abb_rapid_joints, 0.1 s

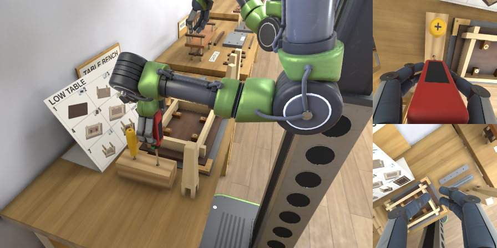R joints 43 -16 137 49 -110 88, 356 -350 1121, 29 -11 -95, -43 -90 -3, 16, tips 0 -17 146, 12 17 147, -12 16 147. L joints 0 -22 116 41 -93 93, 319 148 961, -1 -1 -100, 1 -100 1, 36, tips 0 26 144, 12 -26 145, -12 -26 145. Torso joints 817. Base. Camera 56 622 1413, 26 -75 -61, -95 -33 0
T_ROB_R: MoveAbsJ [43.1,-16.0,136.8,48.7,-109.9,88.0], vmax, fine, tool0;
T_ROB_R: g_MoveTo 16.0;
T_ROB_R: Set_thumb [0.0,-17.0,145.8];
T_ROB_R: Set_index [11.5,16.5,147.2];
T_ROB_R: Set_middle [-11.5,15.7,146.6];
T_ROB_L: MoveAbsJ [0.1,-21.7,115.9,40.7,-93.3,93.1], vmax, fine, tool0;
T_ROB_L: g_MoveTo 35.5;
T_ROB_L: Set_thumb [0.0,26.4,143.9];
T_ROB_L: Set_index [11.5,-26.3,145.0];
T_ROB_L: Set_middle [-11.5,-26.0,144.7];
Set_torso [816.5];
Set_base [0.0,0.0,0.0];

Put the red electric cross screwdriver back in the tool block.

T_ROB_R: MoveAbsJ [42.9,-15.9,136.9,48.6,-109.9,88.3], vmax, fine, tool0;
T_ROB_R: g_MoveTo 15.7;
T_ROB_R: Set_thumb [0.0,-17.1,145.8];
T_ROB_R: Set_index [11.5,16.2,147.1];
T_ROB_R: Set_middle [-11.5,16.0,146.7];
T_ROB_L: MoveAbsJ [-0.2,-21.6,109.8,40.1,-88.8,89.6], vmax, fine, tool0;
T_ROB_L: g_MoveTo 20.9;
T_ROB_L: Set_thumb [0.0,2.4,135.9];
T_ROB_L: Set_index [11.5,-7.3,141.0];
T_ROB_L: Set_middle [-11.5,-8.0,140.7];
Set_torso [815.2];
